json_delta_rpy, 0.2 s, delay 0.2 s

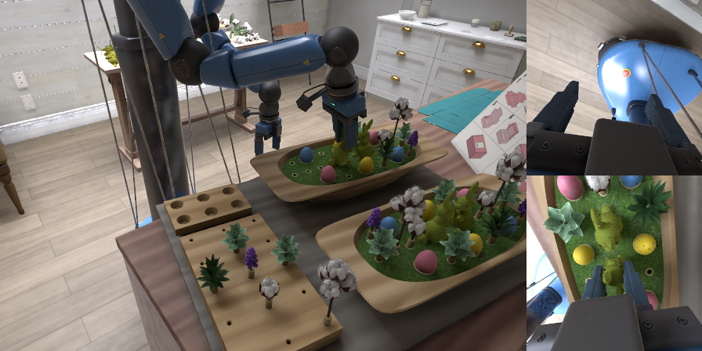R 560 11 943, 12 23 -97, 89 -46 0, 27. L 198 220 682, 0 0 -100, 0 -100 0, 94. Base. Camera 826 -700 1339, -47 68 -57, 81 59 2

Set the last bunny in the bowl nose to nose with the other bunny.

{"right": {"grip": 0.51}}
